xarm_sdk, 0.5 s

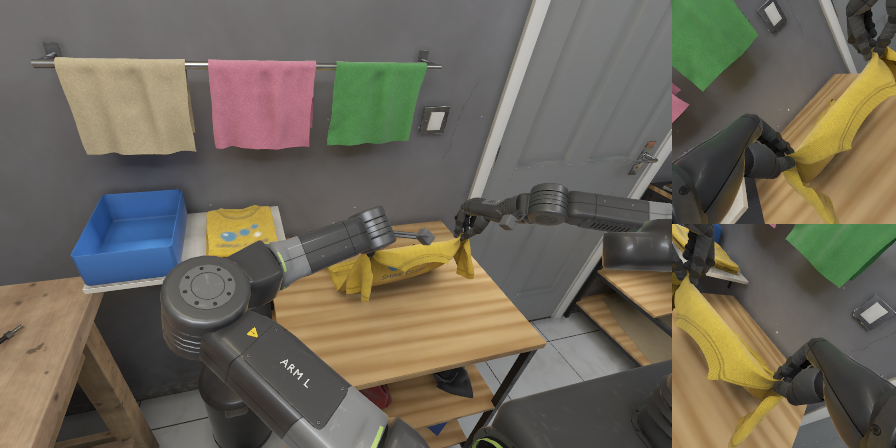R 569 -145 214, 22 10 -97, 88 40 24, 0, tips 16 39 125, 23 51 126, 5 49 126, -13 47 122, -28 49 110. L 552 107 214, 23 -8 -97, -91 33 -24, 0, tips 16 -39 126, 22 -53 127, 4 -53 126, -13 -47 122, -28 -49 109. Base. Camera -32 375 731, 78 -24 -58, -25 -97 6
right.set_servo_cartesian([568.7, -145.0, 214.0, 165.8, -0.1, 114.3])
right.set_gripper_position(0)
right.move_thumb(15.9, 38.8, 124.9)
right.move_index(22.6, 51.4, 126.0)
right.move_middle(5.0, 49.4, 125.7)
right.move_ring(-12.7, 46.6, 121.8)
right.move_little(-28.0, 49.2, 109.6)
left.set_servo_cartesian([552.3, 107.4, 213.6, -165.9, -0.1, -109.9])
left.set_gripper_position(0)
left.move_thumb(15.8, -38.9, 125.7)
left.move_index(22.4, -53.2, 126.5)
left.move_middle(4.5, -52.9, 126.4)
left.move_ring(-12.8, -46.8, 121.9)
left.move_little(-27.9, -48.8, 108.7)
base.move(0.0, 0.0, 0.0)

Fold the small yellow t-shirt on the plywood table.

right.set_servo_cartesian([611.6, -138.5, 265.7, 161.0, -0.1, 112.6])
right.move_thumb(19.2, 70.7, 109.2)
right.move_index(18.7, 31.9, 116.9)
right.move_middle(4.6, 40.2, 119.9)
right.move_ring(-12.6, 46.5, 121.8)
right.move_little(-27.9, 49.2, 109.6)
left.set_servo_cartesian([600.9, 114.7, 264.5, -161.0, -0.1, -109.9])
left.move_thumb(19.0, -73.6, 109.0)
left.move_index(19.1, -33.4, 117.8)
left.move_middle(4.9, -42.5, 121.3)
left.move_ring(-12.8, -46.7, 121.9)
left.move_little(-27.7, -49.6, 108.7)
base.move(0.2, 0.0, 0.0)
